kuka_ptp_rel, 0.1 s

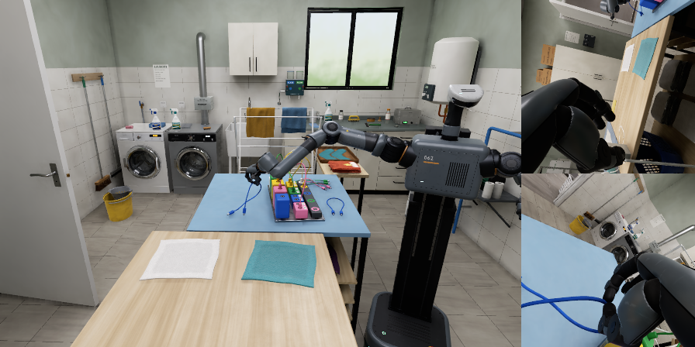R joints 74 102 -109 71 68 -84 98, 312 -825 166, -36 -10 -93, -37 -90 24, 0, tips 18 39 107, 25 54 108, 6 45 63, -14 43 56. L joints 23 59 7 107 -79 70 109, 535 202 320, 63 -20 -75, -1 96 -26, 36, tips 17 -21 124, 26 -73 124, 6 -73 124, -15 -73 121. Torso joints 705. Base. Camera 1575 -151 736, -84 -42 -34, -45 89 0

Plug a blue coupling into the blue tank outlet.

R: PTP_REL {A1 0.01, A2 0.06, A3 0.01, A4 0.07, A5 -0.03, A6 -0.01, A7 0.02}
L: PTP_REL {A1 -0.04, A2 0.01, A3 0.05, A4 0.04, A5 0.02, A6 0.00, A7 0.00}
L: GRIP(35.9)
